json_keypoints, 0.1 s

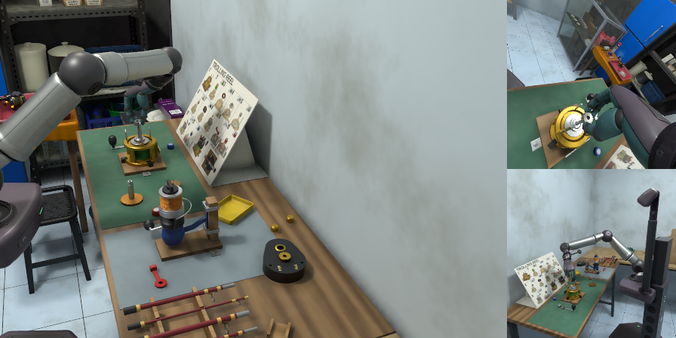R 364 436 154, -4 -1 -100, -85 52 3, 15, tips 15 29 124, 24 60 126, 7 59 125, -11 43 56, -22 42 51. Base. Camera 639 -1053 794, 5 88 -48, 100 -5 3
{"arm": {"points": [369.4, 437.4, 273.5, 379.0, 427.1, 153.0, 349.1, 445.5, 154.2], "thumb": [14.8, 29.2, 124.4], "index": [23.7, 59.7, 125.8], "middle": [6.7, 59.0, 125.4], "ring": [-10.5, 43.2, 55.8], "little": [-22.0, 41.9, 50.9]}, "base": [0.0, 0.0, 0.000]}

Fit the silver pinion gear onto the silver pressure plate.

{"arm": {"points": [369.9, 437.3, 266.6, 372.8, 430.7, 146.4, 355.9, 441.5, 147.0], "thumb": [16.8, 43.9, 120.3], "index": [21.6, 48.6, 121.8], "middle": [6.3, 54.5, 123.0], "ring": [-10.8, 43.5, 55.5], "little": [-21.5, 41.6, 51.4]}}
